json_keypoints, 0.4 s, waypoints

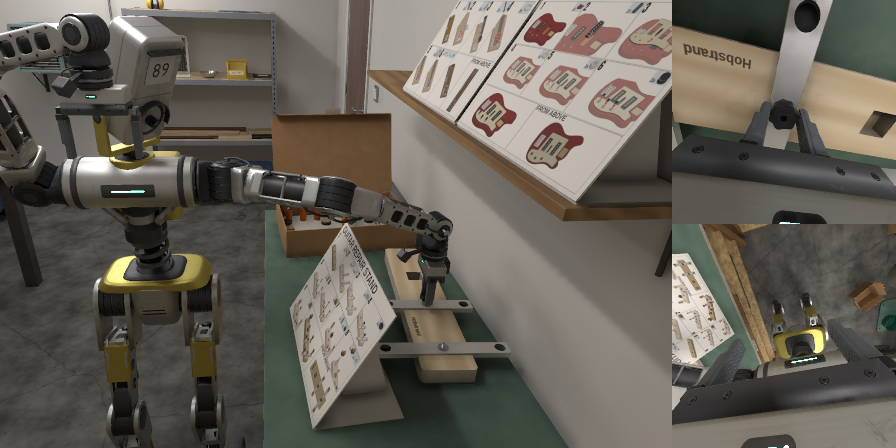R 278 22 512, 0 0 -100, 0 -100 0, 110. L 162 738 76, 0 0 -100, -100 8 0, 35. Base. Camera 1197 331 783, -90 13 -42, 13 99 4
{"right": {"points": [278.4, 21.4, 632.0, 278.5, 86.5, 512.0, 278.3, -43.5, 512.0]}, "left": {"points": [162.2, 739.0, 196.0, 134.8, 740.7, 76.1, 189.2, 736.2, 76.0]}, "base": [0.0, 0.0, 0.000]}

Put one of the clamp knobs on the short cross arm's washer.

{"right": {"points": [278.4, 21.5, 632.0, 278.4, 86.6, 512.0, 278.3, -43.4, 512.0]}, "left": {"points": [162.1, 739.2, 187.9, 152.0, 739.4, 67.9, 171.9, 737.8, 67.9]}}
